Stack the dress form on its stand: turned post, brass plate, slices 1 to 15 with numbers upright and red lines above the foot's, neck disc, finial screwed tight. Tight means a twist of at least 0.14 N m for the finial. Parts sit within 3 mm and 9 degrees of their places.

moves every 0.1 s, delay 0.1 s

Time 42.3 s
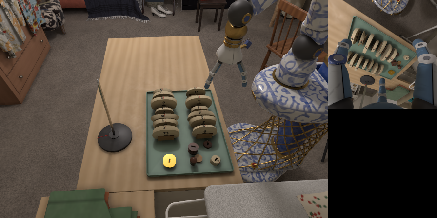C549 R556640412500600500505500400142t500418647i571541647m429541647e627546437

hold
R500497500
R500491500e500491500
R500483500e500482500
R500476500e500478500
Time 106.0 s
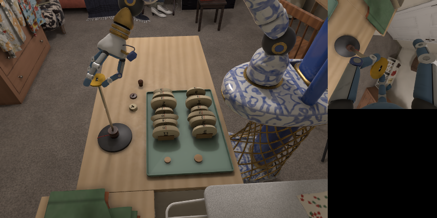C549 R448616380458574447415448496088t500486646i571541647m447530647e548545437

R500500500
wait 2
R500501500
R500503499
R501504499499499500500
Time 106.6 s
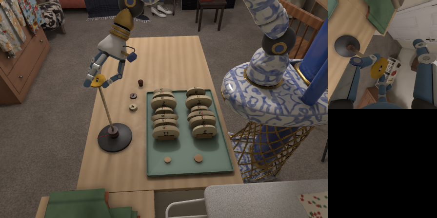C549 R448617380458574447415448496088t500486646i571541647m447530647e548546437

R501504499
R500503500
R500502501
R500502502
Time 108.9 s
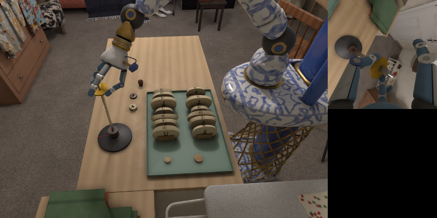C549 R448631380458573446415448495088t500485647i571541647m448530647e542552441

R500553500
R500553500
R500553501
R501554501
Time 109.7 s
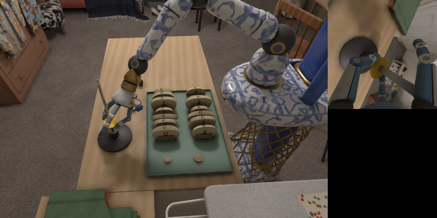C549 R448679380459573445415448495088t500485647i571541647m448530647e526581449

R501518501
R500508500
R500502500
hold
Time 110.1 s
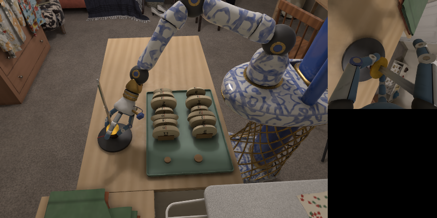C549 R449684380459573445415448495088t500485647i571541647m448530647e525585450

hold
Rt500494500m492505500
Rt500488500m497502502
Rt500486499m499500503
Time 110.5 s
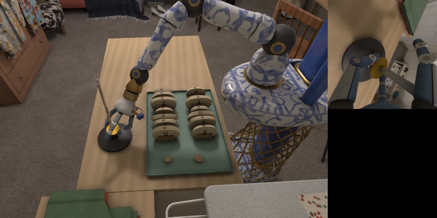C549 R449684380459573445415448495092t500483647i571541647m445531647e525585450

Rt500493500m498501502
R500500500t500502500m494504500
Rt500506500m491506499
Rm491506498
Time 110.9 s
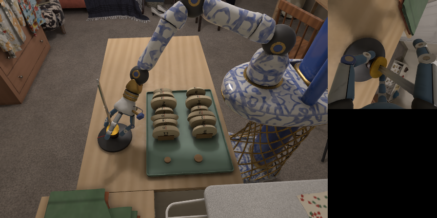C549 R449684380459573445415448495101t500475647i571541647m440534649e525585449

Rt500503500m492505498
Rm493504498
hold
hold
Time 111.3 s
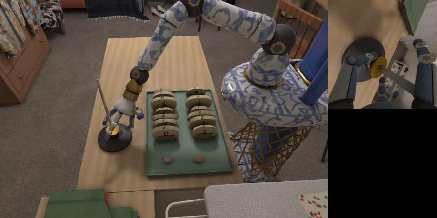C549 R449684380459573445415448495106t500479647i571541647m430540647e525585449

R503499502
R507497505
R514494512
R520492518
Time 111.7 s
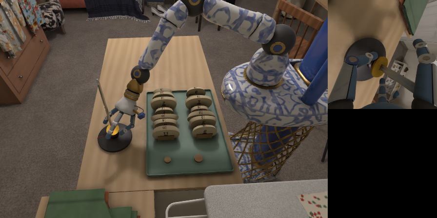C549 R452683383458573446415448496107t500479647i571541647m429541646e527583453

R524490525
R525489528
R520491524
R513494516
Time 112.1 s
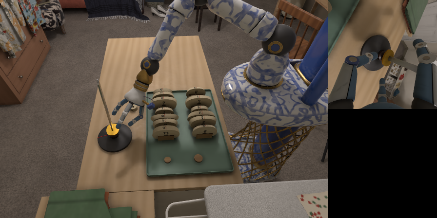C549 R461679393458573446415448496107t500479647i571541647m429541646e534578465

R507497508
hold
hold
hold
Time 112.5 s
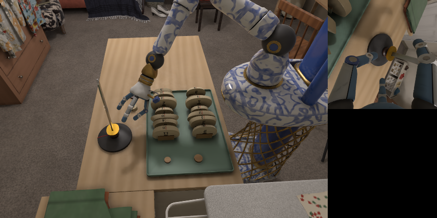C549 R463678395459573445415448496107t500479647i571541647m429541646e536577467

hold
R501496504503496500500t500494500i498498500m503498500
R502492509506491500500i493496500m508496500
R505485515511485500500i490494500m511494500
R507480521515480500500i490495500m510494500
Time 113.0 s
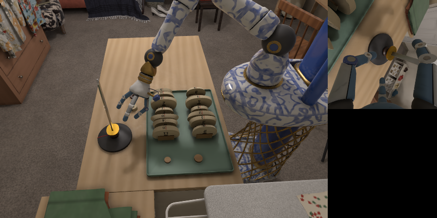C549 R464676398463576446416449484102t500474647i566538647m435538647e537570463

R510477524518476500500i491495500m510494500
R512476525519474500500i491495500m510494500
R515478524519473499500i491494500m510494500
R517479522518472499500i491494500m510494500
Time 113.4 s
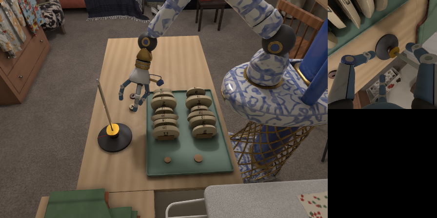C549 R470665410482590460433459438082t500473647i553531647m449529647e542558455

R520481520517472499500i491494500m510494500
R523483520517471499500i490495500m510494500
R525484519517471499500i490495500m510494500
R527485517517471499500i490494500m510494500
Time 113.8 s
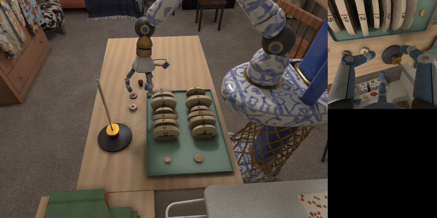C549 R480658420496598479466478409065t500473647i542524647m460523647e547550451

R528487515516472500500i490494500m511494500
R526489513513475500500i489494500m511494500
R520492511510481499500i489494500m510494500
R513495507507487499500i490494500m505497500
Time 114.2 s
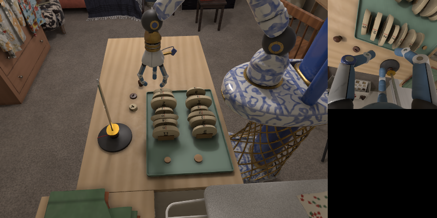C549 R490653426499600496498496400048t500473647i532518647m471517647e555543447

R506498503i495497500m504498500
Rt500502500i498498499m502499499
Rt500501500i498499500m502499500
hold
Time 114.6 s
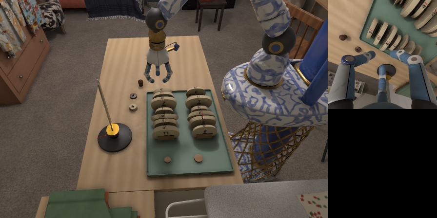C549 R492652427500600500506500400039t500474647i525514647m476514646e555542446

Rt500499500
Ri499500500
hold
B500497500
B499494500
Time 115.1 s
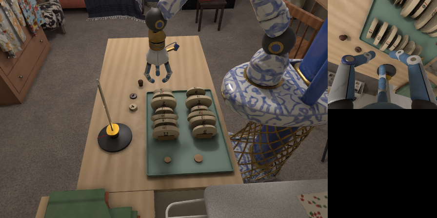C549 R492652428500600500506500400037t500473647i523514647m477513647e555542446

B498491500
R501499500 B497488500
B496485500
B495481500
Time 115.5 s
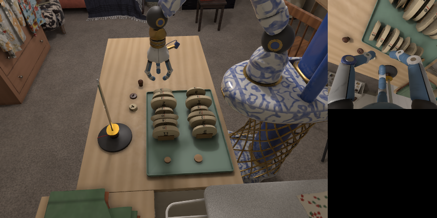C549 R494652433500600500506500400037t500473647i523514647m477513647e556542451

B495478500
B495475500
B494473500
B493470500
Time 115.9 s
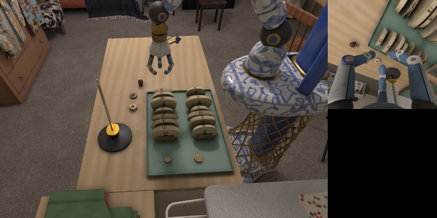C549 R495652445501600500506500400037t500473647i523514647m477513647e558542462

B492467500
B492465500
B491463500
B490460500
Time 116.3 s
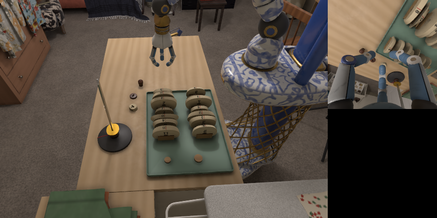C549 R498652461501600500506500400037t500473647i523514647m477513647e561542478

B490458500
B490456500
B489453500
B489452500
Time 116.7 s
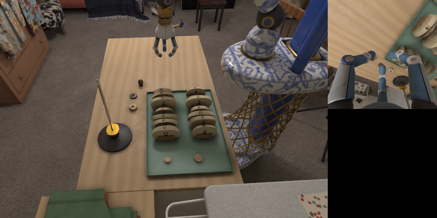C549 R501652478501600500506500400037t500473647i523514647m477513647e564542497

B489451500
B488450500
B487448500
B487446500
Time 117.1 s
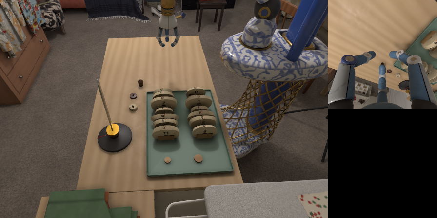C549 R505652503500600500506500400037t500473647i523514647m477513647e568542519

B488446500
B488446500
B487445500
B487444500
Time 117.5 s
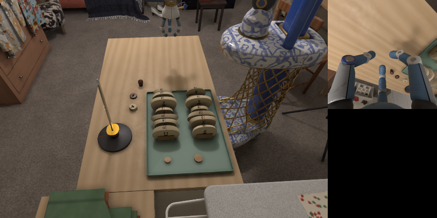C549 R509652528500600500506500400037t500473647i523514647m477513647e571542543

B487444500
B487445499
B487445499
B487445500
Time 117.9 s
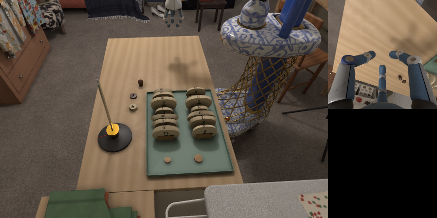C549 R512652549500600500506500400037t500473647i523514647m477513647e575542568

B487446500
B488447500
B488447500
B488449500
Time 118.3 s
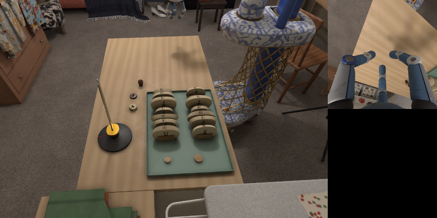C549 R517652576501600500506500400037t500473647i523514647m477513647e579542592

B488450500
B489452500
B489453500
B489455500
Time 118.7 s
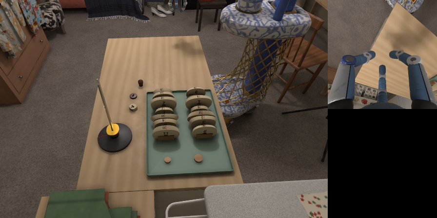C549 R520652597501600500506500400037t500473647i523514647m477513647e583542614

B490457500
B491459500
B491461500
B491463500
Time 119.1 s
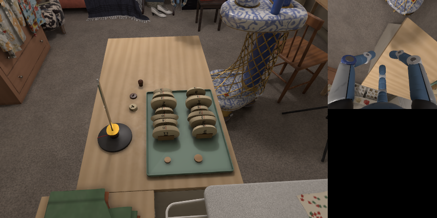C549 R523652613501600500506500400037t500473647i523514647m477513647e586542632

B492466500
B493469500
B493472500
B494474500
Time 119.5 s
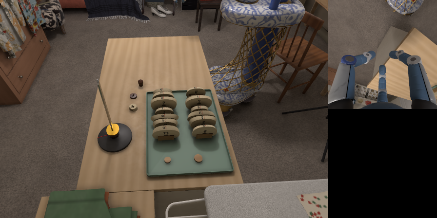C549 R526652629500600500506500400037t500473647i523514647m477513647e588542646

B495477500
B495481500
B496484500
B497486500
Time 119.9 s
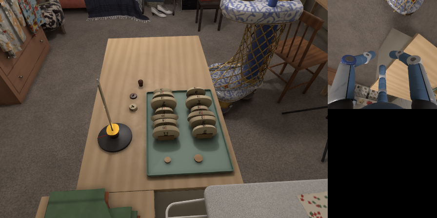C549 R527652636500600500506500400037t500473647i523514647m477513647e590542655

B498489500
B498492500
hold
hold
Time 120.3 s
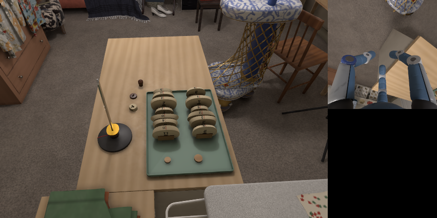C549 R527652640500600500506500400037t500473647i523514647m477513647e590542658

hold
hold
hold
B501499501
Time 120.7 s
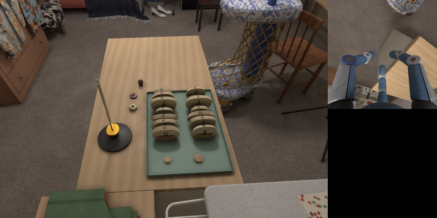C549 R527652640500600500506500400037t500473647i523514647m477513647e590542658

B503496504
B506492508
B510487513
B514482518
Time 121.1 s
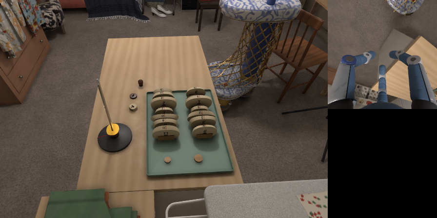C549 R524652640500600500509500400037t500473647i523514647m477513647e587542660

B518478523
B522473528
B526468532
B529465536
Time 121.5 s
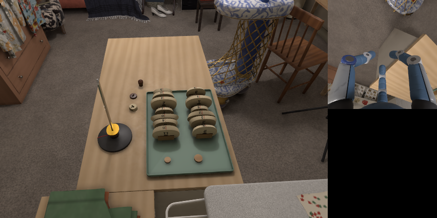C549 R513652640500600500518500402037t500473647i523514647m477513647e575542665

B532462540
B536457544
B538454547
B540453549
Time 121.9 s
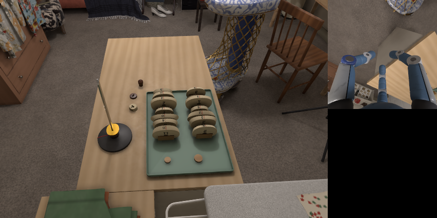C549 R499652639501600500529500404037t500473647i523514647m477513647e556542672

B543450552
B544448554
B546446556
B547445557
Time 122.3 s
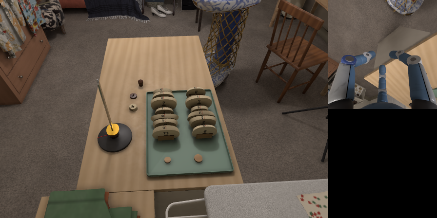C549 R477652634500600500546500411037t500473647i523514647m477513647e530542676

B547446557
B548445558
B548444558
B546445557
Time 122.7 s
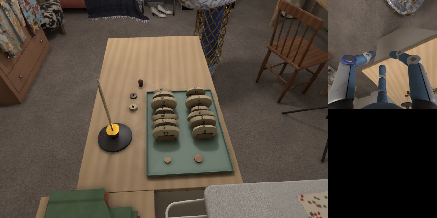C549 R460652626501600500559500420037t500473647i523514647m477513647e503542676

B546446557
B545448554
B544449553
B541451551
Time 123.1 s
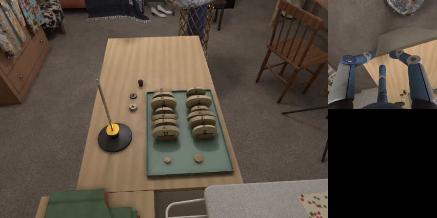C549 R444652615501600500572500431037t500473647i523514647m477513647e477542672

B539454548
B536457545
B533461541
B530464537
